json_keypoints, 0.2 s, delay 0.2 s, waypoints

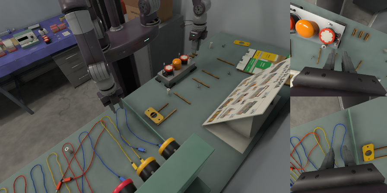R 377 -319 101, 0 0 -100, 10 99 0, 29. L 379 242 131, 0 -1 -100, -15 99 -1, 24. Base. Camera 805 -417 618, -56 34 -75, 64 76 -13
{"right": {"points": [377.3, -319.1, 221.0, 374.4, -343.4, 101.0, 379.4, -294.7, 101.0]}, "left": {"points": [379.1, 243.4, 250.9, 375.9, 264.0, 130.7, 382.3, 220.8, 131.1]}, "base": [0.0, 0.0, 0.000]}

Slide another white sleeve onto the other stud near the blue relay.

{"right": {"points": [377.6, -318.7, 220.9, 375.2, -343.3, 101.0, 379.4, -294.4, 100.9]}, "left": {"points": [365.9, 299.0, 234.3, 358.1, 320.9, 114.3, 372.2, 276.5, 114.4]}, "base": [0.3, 0.2, 0.000]}
